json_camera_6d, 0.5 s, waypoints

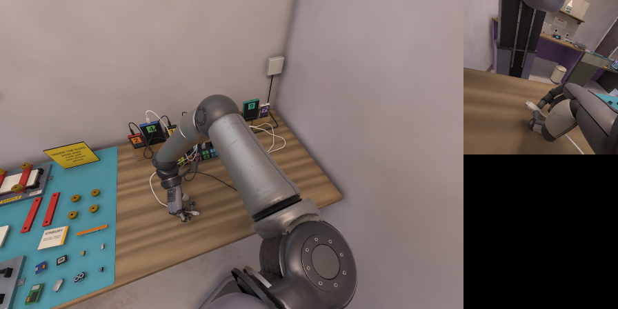R -132 198 628, 48 64 61, -15 74 -66, 2, tips 16 28 91, 15 47 92, 6 38 53, -8 35 48. Base. Head -45 51. Camera 1487, 0 -63 -78
{"arm": {"position": [-0.132, 0.198, 0.628], "rotation": [0.866, -0.222, -0.447, -0.151, 0.737, -0.659], "gripper": 0.002, "thumb": [0.016, 0.028, 0.091], "index": [0.015, 0.047, 0.092], "middle": [0.006, 0.038, 0.053], "ring": [-0.008, 0.035, 0.048]}, "base": [0.000, 0.000, 0.000], "head": [-0.781, 0.892]}

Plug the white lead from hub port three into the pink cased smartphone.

{"arm": {"position": [-0.137, 0.126, 0.588], "rotation": [0.844, 0.022, -0.537, -0.286, 0.864, -0.414], "gripper": 0.001, "thumb": [0.018, 0.043, 0.082], "index": [0.018, 0.033, 0.083], "middle": [0.006, 0.037, 0.053], "ring": [-0.008, 0.036, 0.047]}, "base": [0.000, 0.000, 0.001], "head": [-0.778, 0.892]}
